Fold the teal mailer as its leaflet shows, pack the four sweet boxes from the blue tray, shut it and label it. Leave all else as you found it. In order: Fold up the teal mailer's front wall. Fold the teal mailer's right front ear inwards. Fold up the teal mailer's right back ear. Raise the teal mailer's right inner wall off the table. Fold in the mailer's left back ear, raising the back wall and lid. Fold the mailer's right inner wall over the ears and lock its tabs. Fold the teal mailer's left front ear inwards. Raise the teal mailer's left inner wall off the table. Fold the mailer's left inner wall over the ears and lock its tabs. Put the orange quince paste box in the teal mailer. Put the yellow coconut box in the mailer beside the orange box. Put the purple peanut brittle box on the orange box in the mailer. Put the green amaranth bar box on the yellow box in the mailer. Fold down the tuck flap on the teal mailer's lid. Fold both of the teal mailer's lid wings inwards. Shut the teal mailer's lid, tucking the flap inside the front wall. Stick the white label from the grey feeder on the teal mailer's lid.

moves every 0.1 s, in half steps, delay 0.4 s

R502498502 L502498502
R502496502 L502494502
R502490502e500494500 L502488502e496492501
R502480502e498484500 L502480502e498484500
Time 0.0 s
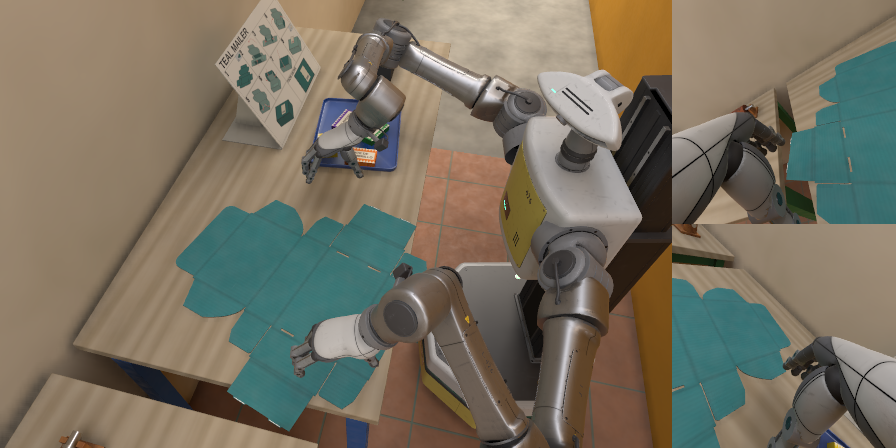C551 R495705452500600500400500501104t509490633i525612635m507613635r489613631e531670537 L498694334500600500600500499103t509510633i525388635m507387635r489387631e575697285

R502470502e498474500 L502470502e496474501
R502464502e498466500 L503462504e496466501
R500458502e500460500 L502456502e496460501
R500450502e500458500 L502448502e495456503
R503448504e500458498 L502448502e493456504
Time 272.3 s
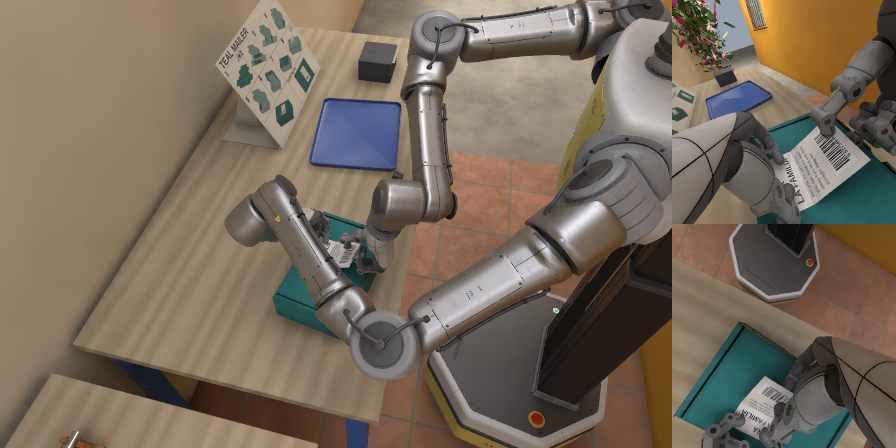C551 R503708399428561532553579469005t517536623i518566624m507547580r489543571e548630467 L488717407531594487459500409015t516471621i518426623m507453580r489456571e518672329

Re525588491
Re529586484
R504500499e527572480 Lt498510503
R509502496e514534487 Lt498509504
R515502493e501502496
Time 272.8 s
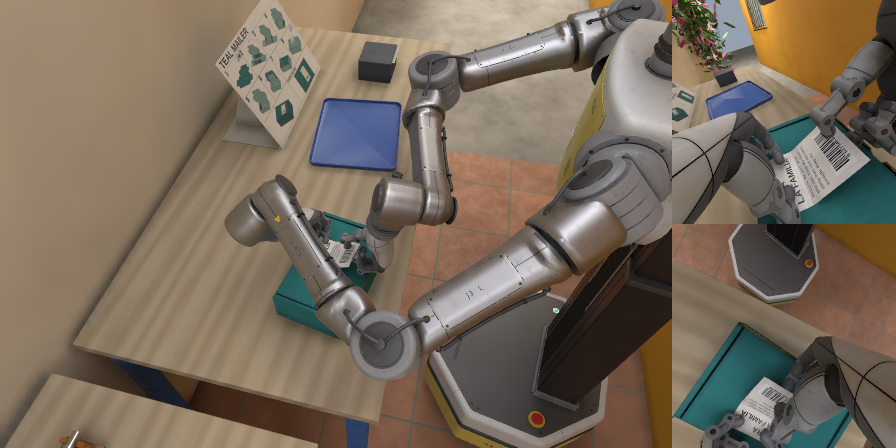C551 R503708399428562531553578468004t517536623i518565624m507547580r489543571e551653470 L488717407531594487459500409017t516473622i517426623m507453580r489456571e518672329

R519502492e496488499 Li498493503
R521502494e494486501
R523500491i500501500e490476502
R528496488e488470500 L504510497
R532492485e487466499 L504496497
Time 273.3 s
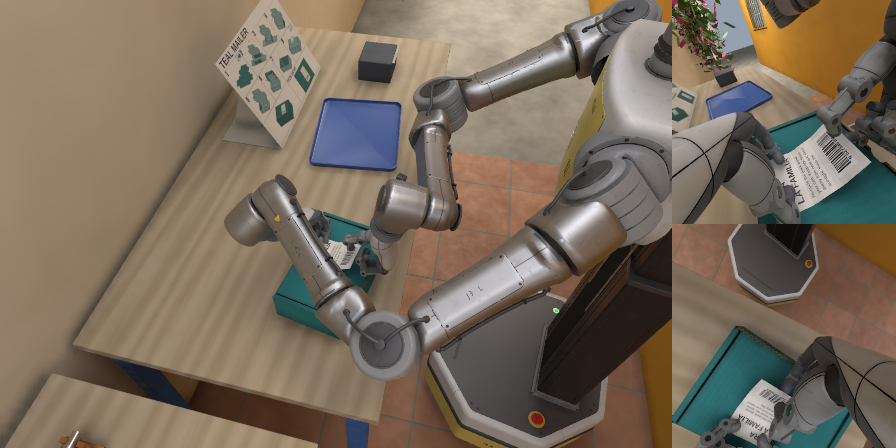C551 R506709398428561532553579468004t517536623i518566624m507547580r489543571e555666467 L488717407531594487459500409017t516473622i517425624m507453580r489456571e518672329

R539486484e487460497 L511486494i498495502
R553476479i500499500e485448489 L528488488t499506501
R564464474e483428487 L538496486t501498499i501505498
R566452472e482406481 L527514490t501493497i501506497
R562444475e487412478 L510522498t502492497i501505498
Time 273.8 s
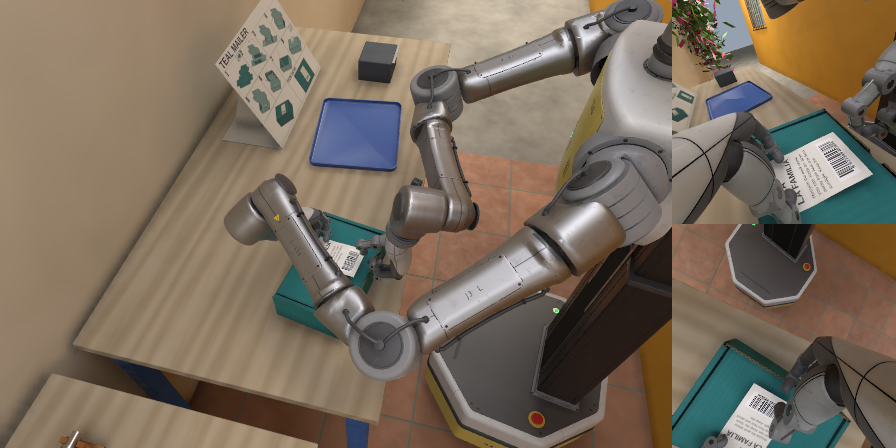C551 R513708395427561532553579469005t517536623i518566624m507547580r489543571e553660467 L488716406531594486459500409025t515478625i516420626m507453580r489456571e518672329

R549438482e495450478 L502516502
R538440486 L503508504t501495500i500501500
R527452490 L504494501t501496500
R517466492t500498500i500502500e502506489 L511482496
R509480496t499495500i499505500 L532482487t500499500
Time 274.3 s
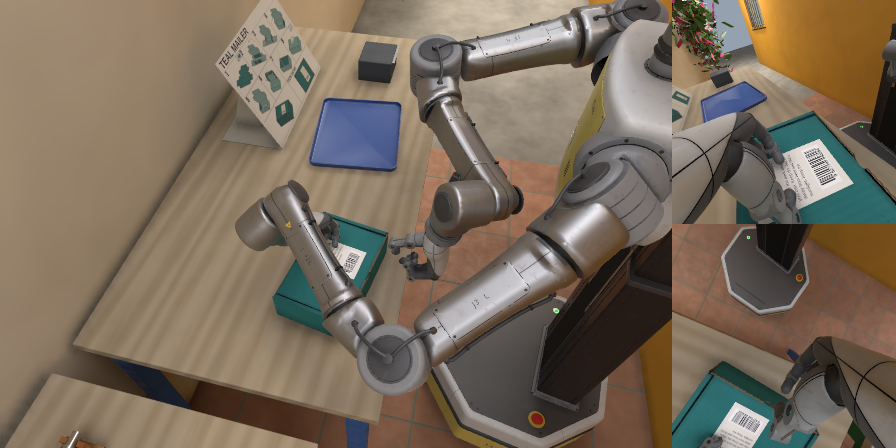C551 R529697388427561532552579469004t517536623i519566624m507547580r489543571e549640463 L493717404531594486459500409020t515476622i517425623m507453580r489456571e521672324

Rt499491500i499509500 L545496482t500501501
Rt498489500i498510500 L532514487
Rt498489500i498511500 L511522496t500501500
Rt498489502i499511502 L502516502
Rt498489505i500511505 L500506502
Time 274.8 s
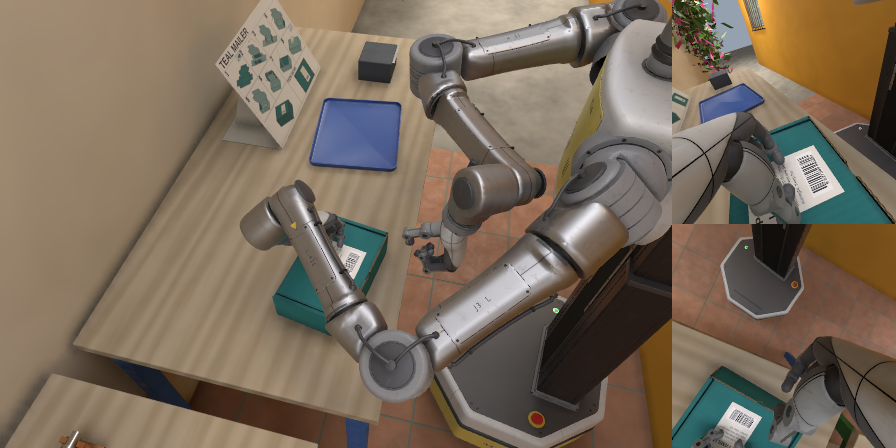C551 R534687386428562531553579468009t517533623i518569624m507547580r489543571e549637460 L497715402531594486459500409015t516471622i517426624m507453580r489456571e522672321

Rt498490506i500508506 L502490502t500500501
Rt499495504 L510480498
L530482488
L543496483
L530514488
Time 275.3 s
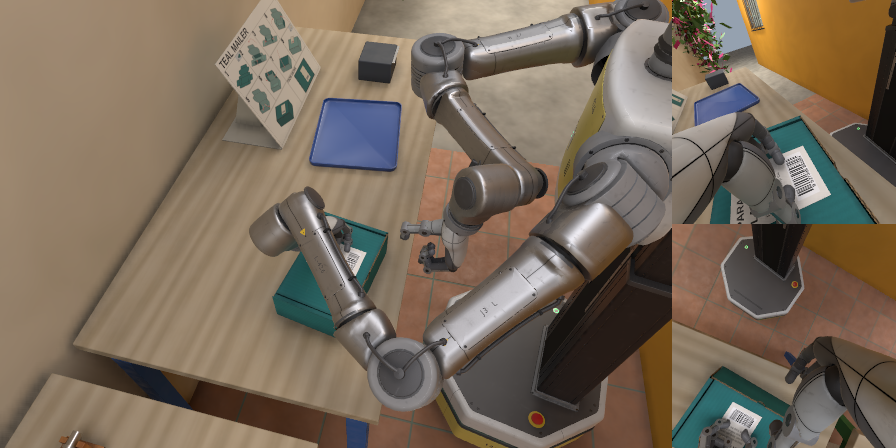C551 R534687386428561532553579468038t513514627i516588629m507547580r489543571e549637460 L500717401531594486459500409016t516472622i517426624m507453580r489456571e525673318

L512522498
L502516502
L500504502
L500490502
L499470494t499503501i499496501
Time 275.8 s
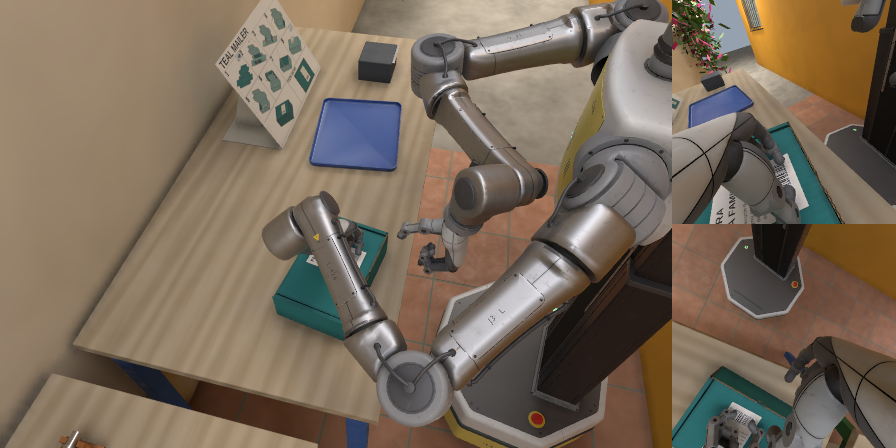C551 R534687385428561532553579468039t513513629i516589630m507547580r489543571e549637460 L506718398531594486459500409017t516472622i517426624m507453580r489456571e528672313

L490450471500498502500t499507500i499493500
L482442444502494508500t498510501i499491501
L478446423502490512500t498511504i499490504
L473452410505488515500t498509506i500491507
L472458406506486519500t498506504i500494505
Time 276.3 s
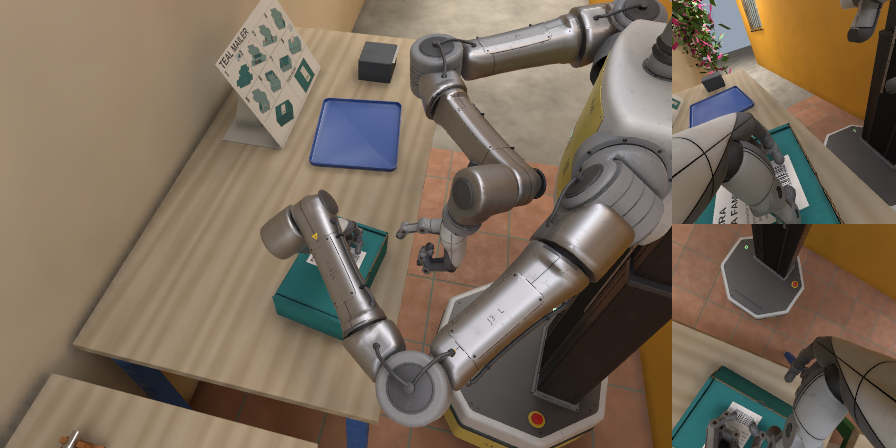C551 R533687386428561532553579468040t513512629i516589630m507547580r489543571e549637460 L505714397531594486459500409019t516474623i517424624m507453580r489456571e528672313

L472462406504484520500
L473462408504484520500t500502500
R502498502 L474464414504486520500t500499500
L477468421504488518500t500500501
L482474432503490514500
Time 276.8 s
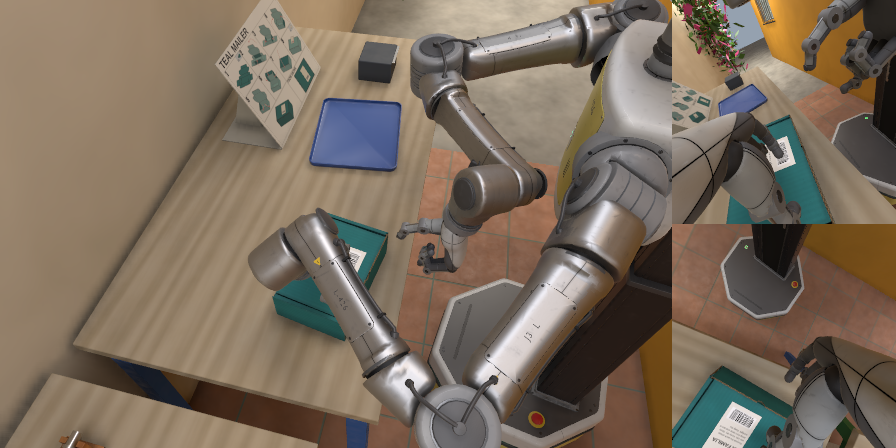C551 R534687385428561532553579468040t513512629i516589630m507547580r489543571e549637460 L497701374518598493470499405039t513487628i516410630m507453580r489456571e537657295

L485478446502492512500e532468477
L487482460502494508500e519472486
L496490480501496504500e509488494
Le502504500
hold
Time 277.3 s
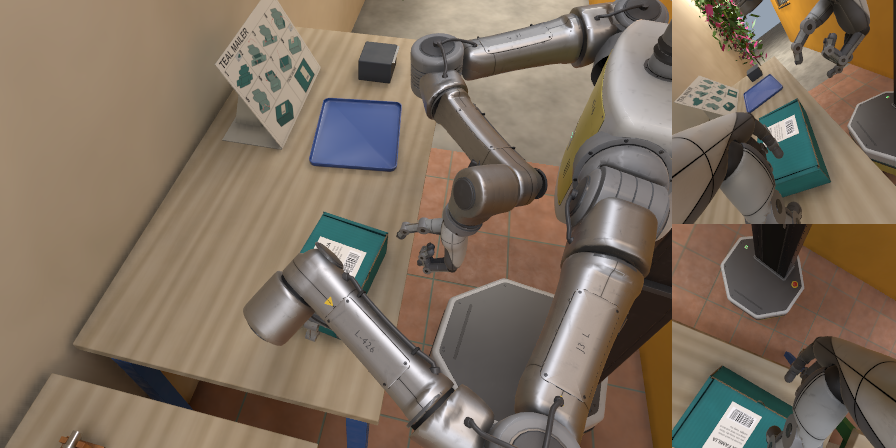C551 R534687386428561532553579468040t513512629i516589630m507547580r489543571e549637460 L490693353503600499482500402040t513488629i516410631m507453580r489456571e551643281

hold
hold
hold
hold
R504500501
hold
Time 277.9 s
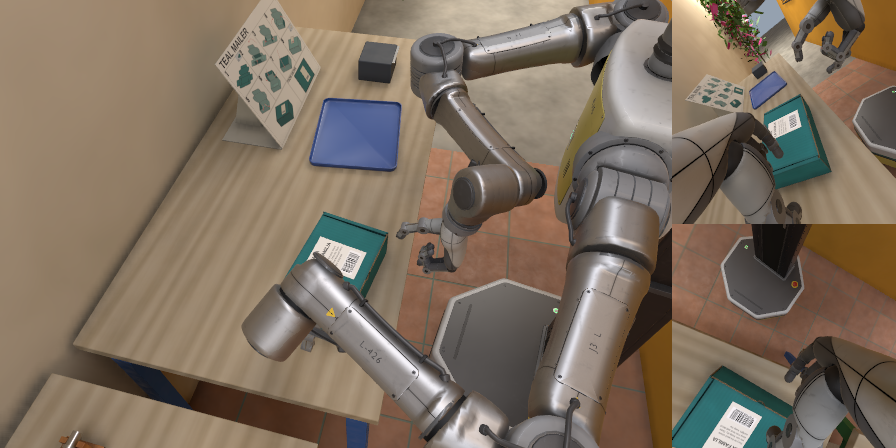C551 R533687386428561532553579468040t513512629i516589630m507547580r489543571e549637460 L488691349500600500484500401040t513488629i516410631m507453580r489456571e555639279

hold
hold
hold
hold
hold
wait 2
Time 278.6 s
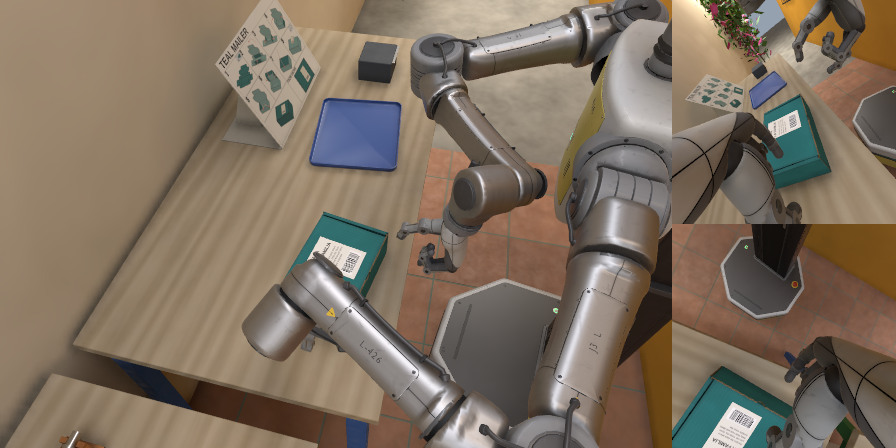C551 R534688386428561532553579468040t513512629i516589630m507547580r489543571e549637460 L488691349500600500484500401040t513488629i516410631m507453580r489456571e555639279

hold
hold
hold
hold
hold
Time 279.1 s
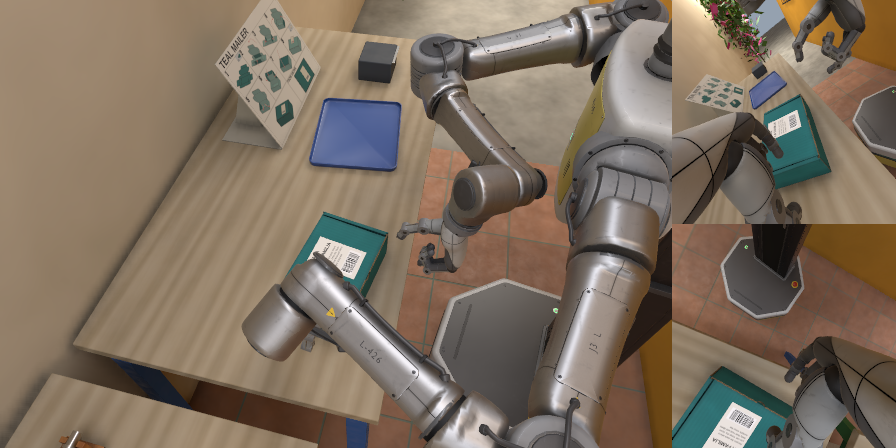C551 R534688386428561532553579468040t513512629i516589630m507547580r489543571e549637460 L488691349500600500484500401040t513488629i516410631m507453580r489456571e555639279

done
